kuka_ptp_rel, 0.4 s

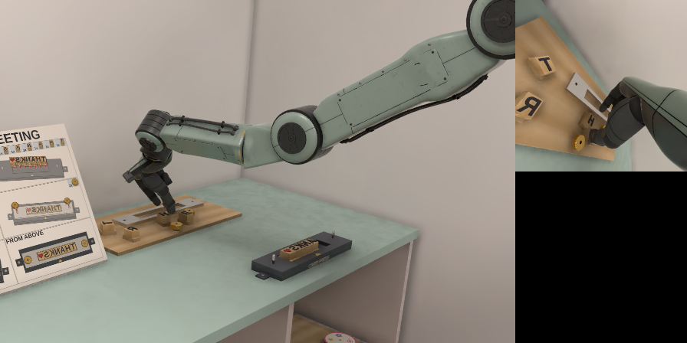R joints -10 49 39 -41 -64 23, 837 -7 61, -11 -49 -87, 98 -22 0, 27, tips 20 24 148, 20 88 150, 8 52 89, -13 48 79. Torso joints 647. Base. Camera -329 1104 585, 60 -76 -26, -76 -64 8

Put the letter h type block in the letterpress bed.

PTP_REL {A1 0.04, A2 0.13, A3 -3.12, A4 -0.88, A5 2.56, A6 2.19}
GRIP(17.8)
SET_thumb({thumb_x 0.1, thumb_y 5.2, thumb_z 0.0})
SET_index({index_x 0.7, index_y -5.0, index_z 0.0})
